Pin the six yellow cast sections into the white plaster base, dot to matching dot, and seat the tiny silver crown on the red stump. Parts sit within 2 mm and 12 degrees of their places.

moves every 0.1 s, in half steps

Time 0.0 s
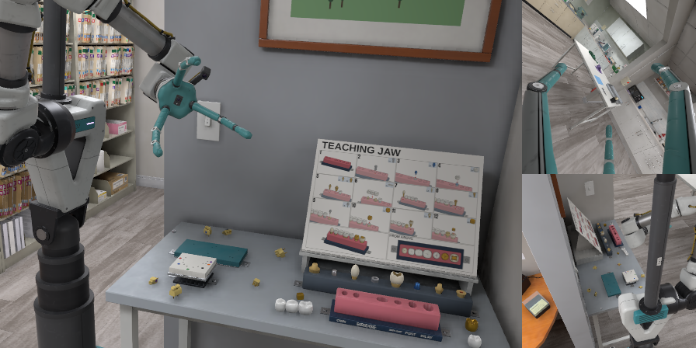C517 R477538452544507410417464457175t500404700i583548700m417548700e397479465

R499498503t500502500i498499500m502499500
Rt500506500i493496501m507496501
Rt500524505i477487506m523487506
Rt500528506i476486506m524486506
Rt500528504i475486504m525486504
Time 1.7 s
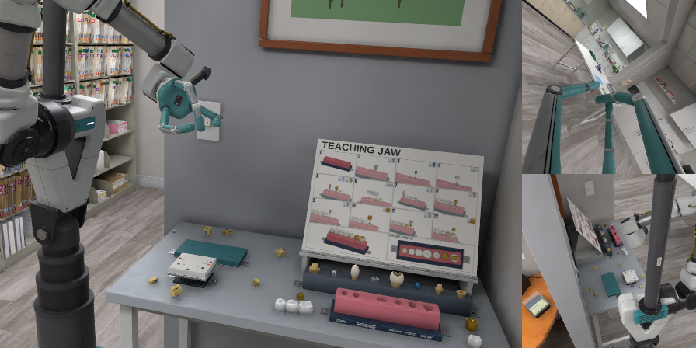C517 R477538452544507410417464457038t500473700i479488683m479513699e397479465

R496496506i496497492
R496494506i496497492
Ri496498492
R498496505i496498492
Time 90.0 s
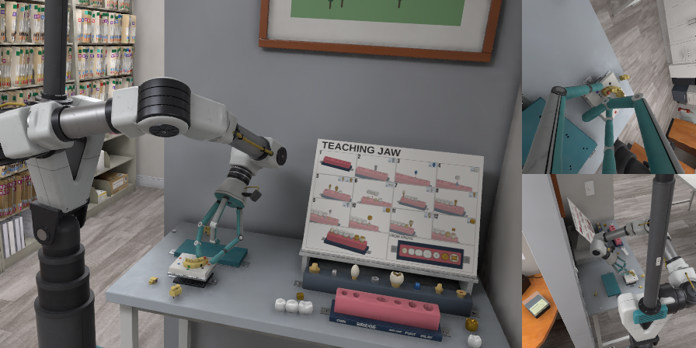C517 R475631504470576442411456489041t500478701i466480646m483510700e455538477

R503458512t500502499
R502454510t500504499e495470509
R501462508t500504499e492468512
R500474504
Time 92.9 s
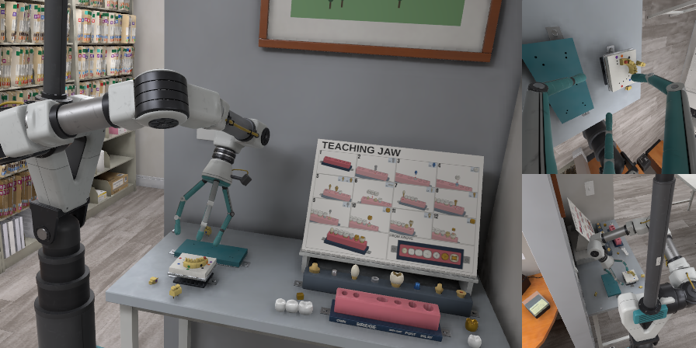C517 R468627523477587456426455449098t500445700i547526700m450529700e454534477

R474510549522472505500t500511500i489494500m510494500
R475510551522470505500t500512498i489494493m510494500
R473508552522470505500t500512487i489494482m510494493
R473508552522470505500t500512476i490494470m511494482
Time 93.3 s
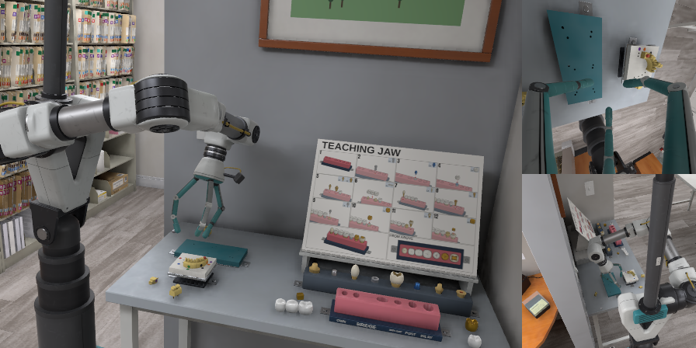C517 R463629532481592464438461432062t500462690i530517685m465520695e454536476

R472508550521470504500t500512473i491495477m510494472
R472510550521468502500t500511483i492496489m509495477
R474510549521468502500t500510493i492495498m508495488
R472510550521468502500t500507498i495497499m508495496
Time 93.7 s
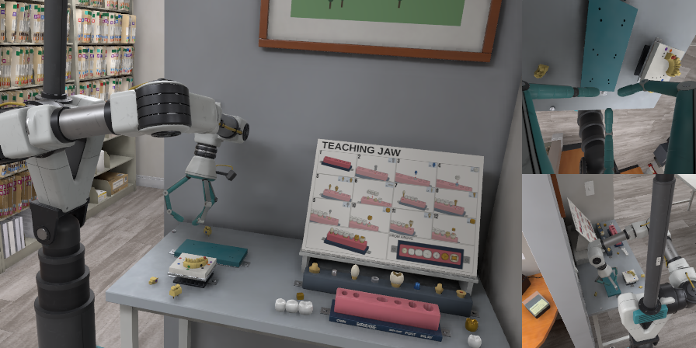C517 R459631541486595473453469417034t500477668i519511668m478512668e455539476

R472510550521468502500t500506499i495497499m505497499
R474510549520468500500t500505500i496498500m505498500
R472510550520468500500t500504500m505498500
R473510552519468498500t500502499i497498499m504498499
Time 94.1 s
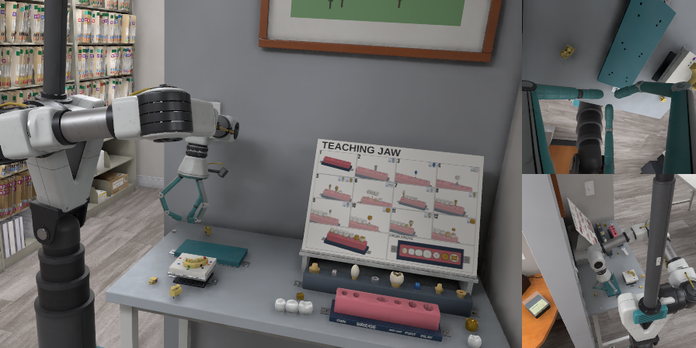C517 R455633550490598482471479407021t500483667i514508668m485509668e456542477

R473510552519468498500t500509495i489494494m511494494
R474510549518468496500t500501500i499500500m501499500
R472510550518468496500t500498502i503502502e504510509
R472510550518468496500
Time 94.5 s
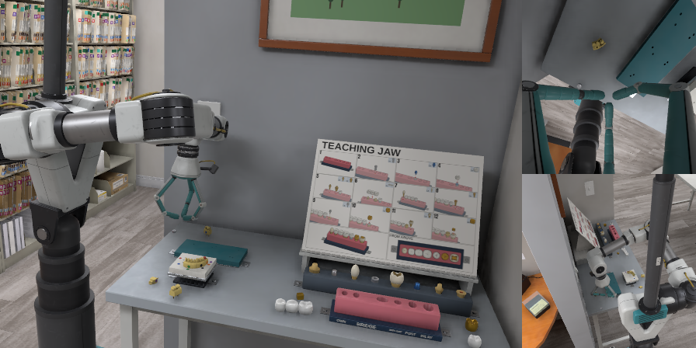C517 R451636559494599491489490401017t500485667i512507667m487507667e457544478

R472510550517466494500m498501501
R474510549516466493500
R474510549516466493500
R476514548515470493500
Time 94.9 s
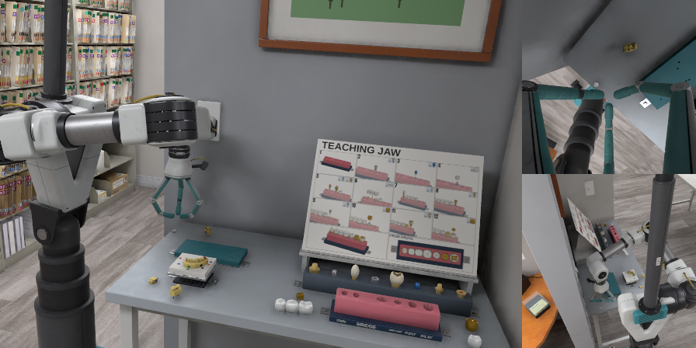C517 R447638567499600500509500400018t500484667i513508667m486508668e458546481

R476522544515472493500
R482534532511478495500
R488544521507486497500
R492544512504492498500
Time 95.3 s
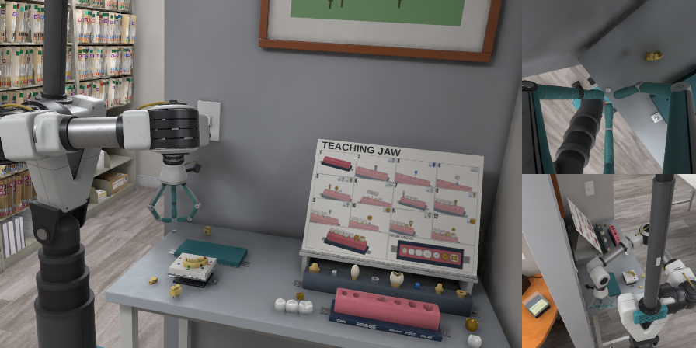C517 R444644573501600506521505402018t500484667i513508667m486508668e459550484

R494538507
R497522503
R499510503
hold
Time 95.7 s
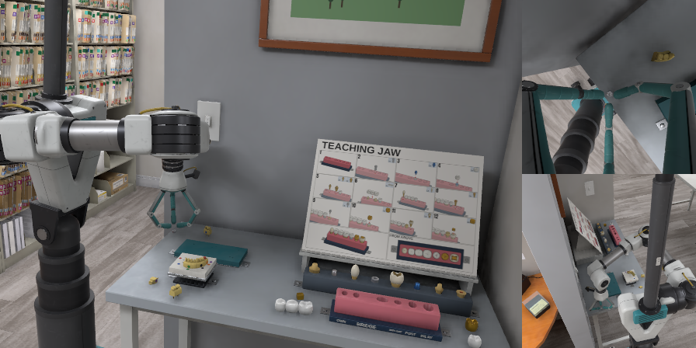C517 R444648573501600506522506403018t500484667i513508667m486508668e459553484

hold
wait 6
R500504500500504500500
R500510500500508500500
R500520500500510500500
